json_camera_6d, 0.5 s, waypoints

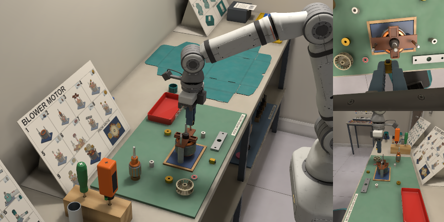R 78 29 1565, 0 83 56, 39 -51 76, 11. Camera 1067, 0 -83 -55
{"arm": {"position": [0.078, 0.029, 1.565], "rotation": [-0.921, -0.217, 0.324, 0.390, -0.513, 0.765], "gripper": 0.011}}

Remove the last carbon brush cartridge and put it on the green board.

{"arm": {"position": [0.136, 0.135, 1.573], "rotation": [-0.921, -0.212, 0.327, 0.389, -0.512, 0.766], "gripper": 0.000}}
